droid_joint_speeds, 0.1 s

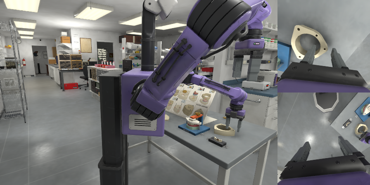R joints 150 35 66 98 96 122 -166, 405 -127 407, 0 0 -100, 0 100 0, 94. L joints 94 42 73 84 -59 -90 -61, 570 234 47, 0 0 -100, 79 -61 0, 52. Torso joints 776. Base. Camera 93 -745 471, -11 97 -22, 99 11 1

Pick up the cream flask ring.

[0.00, 0.00, 0.00, 0.00, 0.00, 0.00, 0.00, 0.00, -0.10, -0.03, -0.03, -0.08, -0.09, 0.13, -0.08, 0.45, 0.000, 0.000, 0.000, 0.00]
